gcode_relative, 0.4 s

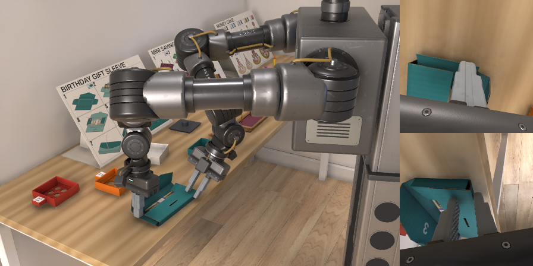R 400 47 27, 47 21 -86, -84 40 -36, 21. L 529 166 24, 5 10 -99, 91 -42 1, 0. Base. Camera 147 1102 736, 19 -88 -43, -98 -19 -4

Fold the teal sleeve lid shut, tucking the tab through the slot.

T1 G91 G1 X0.0 Y0.0 Z0.0 A0.0 B0.0 C0.0 S19.8
T2 G91 G1 X-3.8 Y-6.8 Z2.8
